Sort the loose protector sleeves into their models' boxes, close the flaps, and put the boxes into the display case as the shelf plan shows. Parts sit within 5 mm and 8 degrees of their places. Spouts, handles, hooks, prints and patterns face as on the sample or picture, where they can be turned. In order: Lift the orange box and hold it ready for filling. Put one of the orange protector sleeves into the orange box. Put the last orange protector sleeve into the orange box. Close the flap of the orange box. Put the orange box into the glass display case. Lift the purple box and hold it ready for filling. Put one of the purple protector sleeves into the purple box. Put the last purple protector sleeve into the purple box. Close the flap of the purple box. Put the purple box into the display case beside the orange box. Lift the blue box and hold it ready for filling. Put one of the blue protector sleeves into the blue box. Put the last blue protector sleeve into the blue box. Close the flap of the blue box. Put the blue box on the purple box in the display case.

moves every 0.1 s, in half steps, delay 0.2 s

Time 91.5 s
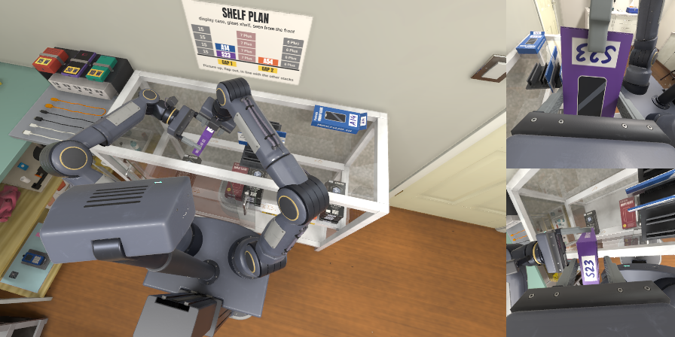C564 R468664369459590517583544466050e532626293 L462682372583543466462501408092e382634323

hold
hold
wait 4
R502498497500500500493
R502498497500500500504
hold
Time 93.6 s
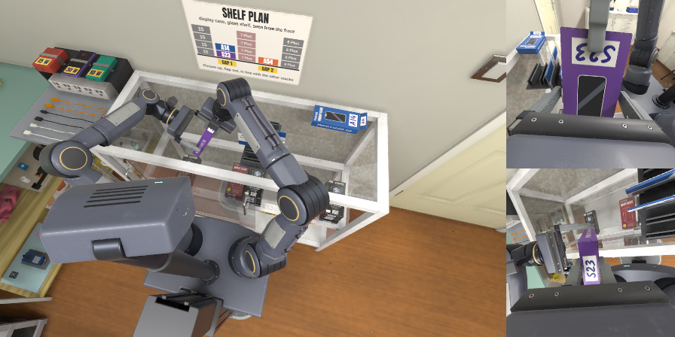C564 R468664369459590518583544466030e532626293 L462682372583543466462501408110e382634323

L481488505
L465480512
L451472518
L453474517
L469482510
L486492504
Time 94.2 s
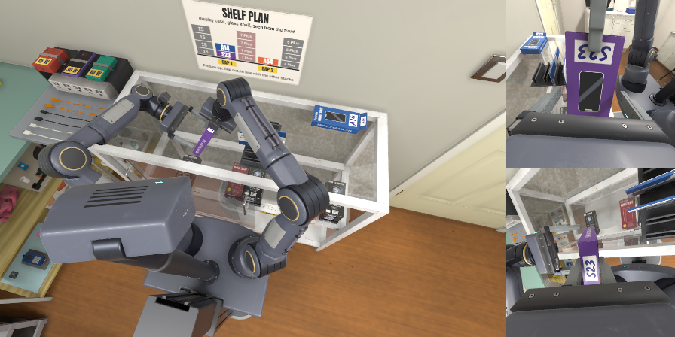C564 R468664369459590518583545466030e532626293 L455678375584543466462501408110e381634322

hold
hold
hold
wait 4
B500503500
B499514500
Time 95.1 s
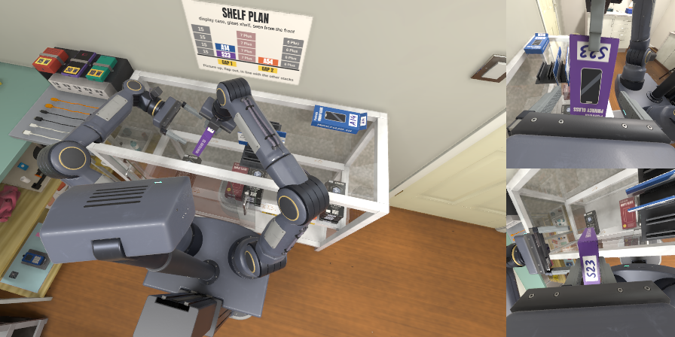C564 R468664369459590518583545466030e532626293 L450676376583543466462501408110e381635322

L499498497 B499528499
B499543499
L490500501498500499500 B498553500
B497560500
B498561500
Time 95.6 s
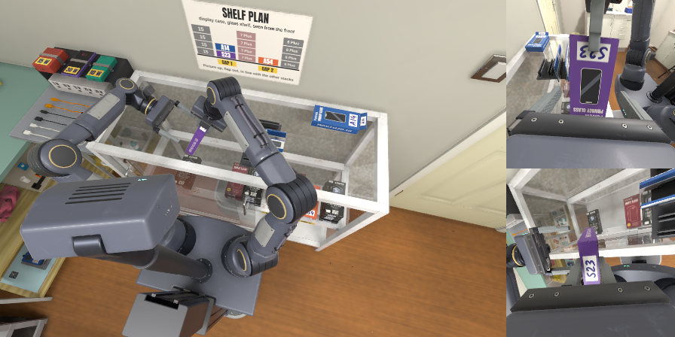C564 R459664371459589518583545466030e522626295 L441676378583544466462501408110e371635324

B498558499
B498549499
B498540500
B499528500
B500512500
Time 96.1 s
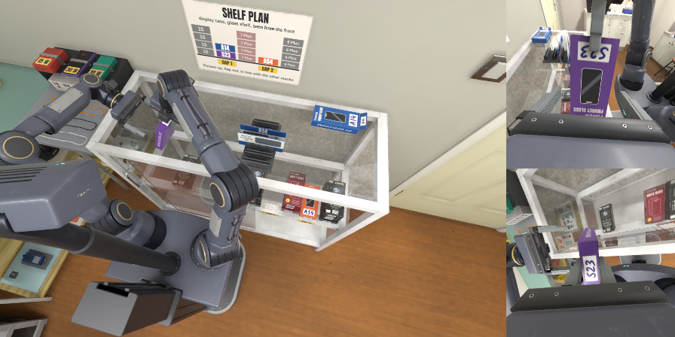C564 R427664377459590518583544466030e492626300 L410676384583543465461501408110e341635330

hold
L507498495
hold
hold
hold
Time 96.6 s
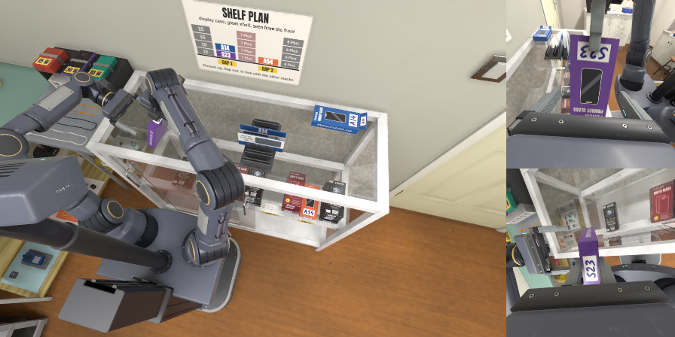C564 R422664378459589518583545466030e486626301 L405676385583543465461501408110e334635332

hold
hold
R510500487497498505500 L495500501500496504500
R519504474496496511500 L484502507500492512500
R536508454492494518500 L470502513501488519500
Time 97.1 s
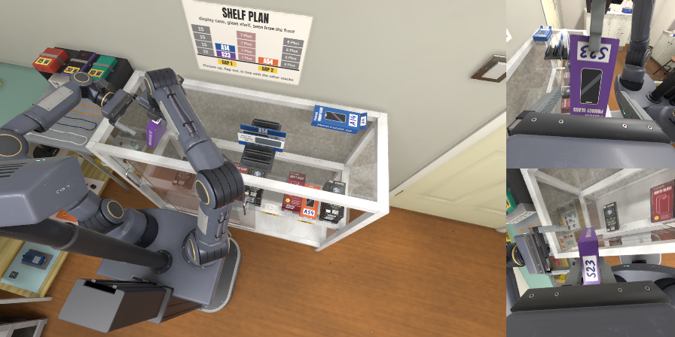C564 R421664378459590518583545466030e485626302 L404676385583543465461501408110e334635332

R550512437487492527500 L458502517499484525500
R560514428485492530500 L448504523499482530500
R566516425484494532500 L438506527498480531500
R570518423484498532500 L434504526498478531500
R573522422483502529500 L428504528497478533500
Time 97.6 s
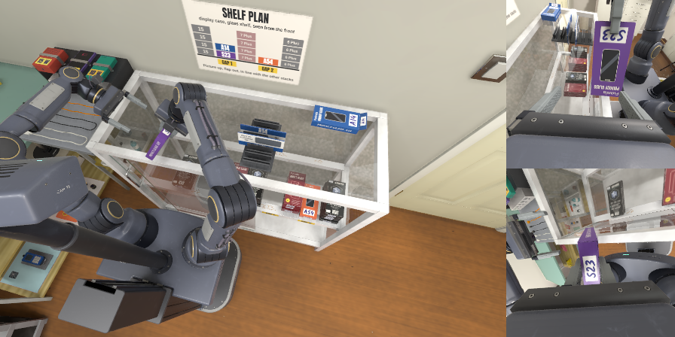C564 R431667366442581507575557466030e494626289 L394677390578558475474494404110e335633328

R576526424484508528500 L423504529497478533500
R578526429483510525500 L421504533498478531500
R579530430484514523500 L418504534498478531500
R579532435486516520500 L421504533498478531500
R581534436486520517500 L420504535498476531500
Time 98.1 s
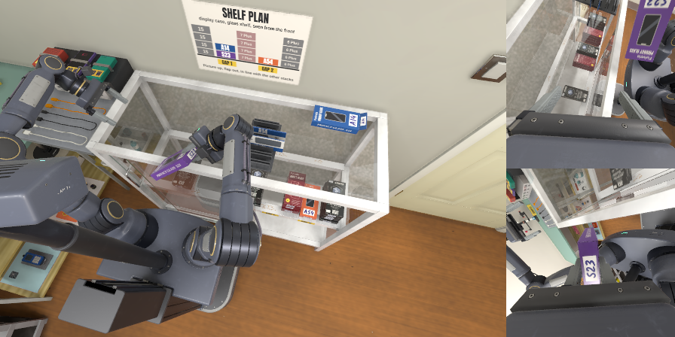C564 R451673346422562500555569454030e495627268 L374678399561578488497487401110e335633328

R583538437486522517500 L419504536498476531500
R580540438485524514500 L423506537496478530500
R581544440487526511500 L425506538496478530500
R583548440488528509500 L427508539497476533500
R581550443489528507500 L433508535498476531500
